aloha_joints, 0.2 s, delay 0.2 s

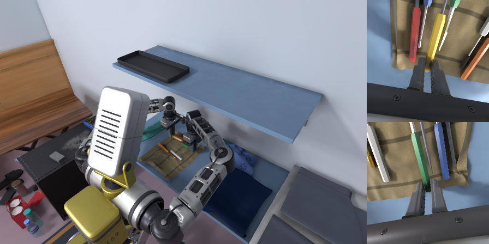R joints 102 5 -99 69 -76 87 -27, 489 21 39, -1 0 -100, 100 0 -1, 12. L joints 91 38 -83 86 90 -98 -42, 503 190 38, 0 0 -100, -100 1 0, 12. Torso joints 188. Base. Camera -152 -477 873, 59 51 -63, 64 -76 -3
[1.587, 0.658, -1.447, 1.492, 1.577, -1.706, -0.741, 0.11, 1.773, 0.084, -1.723, 1.207, -1.329, 1.519, -0.465, 0.11, 0.188, 0.000, 0.000, 0.000]

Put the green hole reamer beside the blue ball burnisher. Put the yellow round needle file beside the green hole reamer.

[1.578, 0.655, -1.450, 1.486, 1.568, -1.695, -0.747, 0.00, 1.762, 0.072, -1.727, 1.198, -1.337, 1.507, -0.463, 0.00, 0.188, 0.000, 0.000, 0.000]
